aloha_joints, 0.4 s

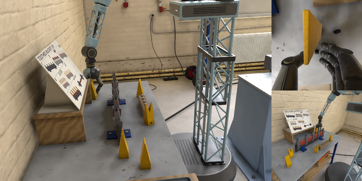R joints 22 83 19 84 -56 22 40, 712 -87 33, 0 0 -100, 100 -8 0, 22, tips 0 -24 176, 30 21 178, 0 22 178, -30 21 178. Torso joints 829. Camera 425 1503 660, -1 -93 -37, -100 2 -4
[0.380, 1.453, 0.327, 1.474, -0.986, 0.390, 0.692, 0.15, 0.000, -0.024, 0.176, 0.030, 0.021, 0.178, 0.000, 0.022, 0.178, -0.030, 0.021, 0.178, 0.829]

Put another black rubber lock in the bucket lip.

[0.383, 1.465, 0.335, 1.464, -1.009, 0.393, 0.708, 0.14, 0.000, -0.025, 0.176, 0.030, 0.021, 0.178, 0.000, 0.021, 0.178, -0.030, 0.021, 0.178, 0.829]
